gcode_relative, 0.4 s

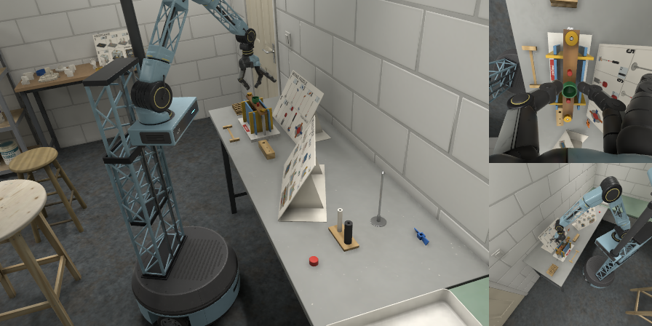R 379 568 251, 1 4 -100, 89 45 3, 26, tips 0 -26 175, 30 123 159, 0 23 178, -30 123 158. Base. Camera 855 -1483 1034, -23 82 -52, 97 21 -11

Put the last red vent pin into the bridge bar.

G91 G1 X-0.3 Y-0.8 Z52.7 A-1.1 B0.7 C-0.1 S25.5
